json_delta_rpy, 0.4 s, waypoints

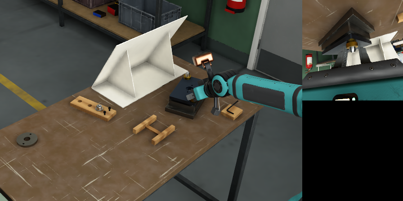R 535 -210 906, 67 -29 -68, 40 91 0, 30. Camera -39 1036 1831, 43 -70 -58, -83 -56 6

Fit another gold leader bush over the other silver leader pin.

{"arm": {"position": {"x": -0.3, "y": 0.2, "z": -6.2}, "grip": 0.00}}
